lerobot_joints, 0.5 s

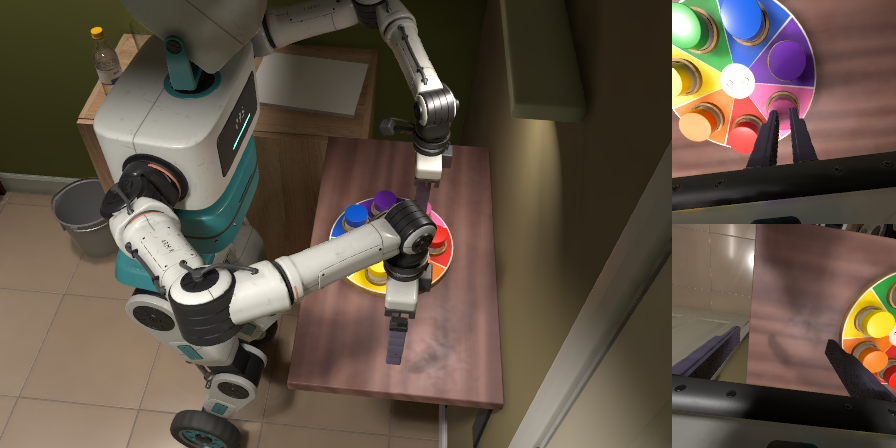R joints 117 44 -111 91 -71 88 -144, 494 -255 118, 0 0 -100, -11 99 0, 128. L joints 108 19 -107 84 108 -82 68, 495 72 69, 0 0 -100, -12 99 0, 16. Torso joints 357. Base. Camera 527 -854 1094, -14 62 -77, 97 22 0
{"right_j1.pos": 116.6, "right_j2.pos": 44.4, "right_j3.pos": -111.1, "right_j4.pos": 91.1, "right_j5.pos": -71.2, "right_j6.pos": 88.2, "right_j7.pos": -143.6, "right_grip.pos": 100, "left_j1.pos": 107.5, "left_j2.pos": 18.9, "left_j3.pos": -106.6, "left_j4.pos": 84.1, "left_j5.pos": 107.8, "left_j6.pos": -81.6, "left_j7.pos": 68.5, "left_grip.pos": 13, "t1.pos": 357.2, "forward.pos": 0.0, "left.pos": 0.0, "turn_left.pos": 0.0}

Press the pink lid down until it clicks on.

{"right_j1.pos": 116.7, "right_j2.pos": 44.4, "right_j3.pos": -111.1, "right_j4.pos": 90.9, "right_j5.pos": -71.1, "right_j6.pos": 88.3, "right_j7.pos": -143.8, "right_grip.pos": 100, "left_j1.pos": 108.7, "left_j2.pos": 13.4, "left_j3.pos": -106.1, "left_j4.pos": 76.4, "left_j5.pos": 110.7, "left_j6.pos": -84.0, "left_j7.pos": 66.1, "left_grip.pos": 13, "t1.pos": 355.6, "forward.pos": -0.1, "left.pos": 0.0, "turn_left.pos": 0.0}
